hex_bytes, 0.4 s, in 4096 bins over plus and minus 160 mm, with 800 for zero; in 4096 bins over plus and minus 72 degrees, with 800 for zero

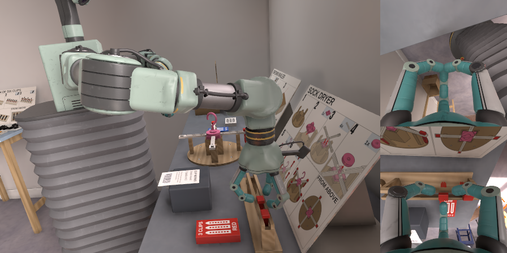R 123 358 494, 0 100 0, -56 0 -83, 36, tips 0 -26 133, 22 13 132, -23 13 133. L -141 323 1194, 0 100 0, 13 0 -99, 0, tips 0 8 133, 7 -3 133, -7 -3 133. Base. Camera 431, -4 31 95, 99 12 0

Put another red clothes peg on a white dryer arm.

800800800800800800D1080083F8007D37DF8018377EC801800800800800800800FF4800800800800800800800800800800800800
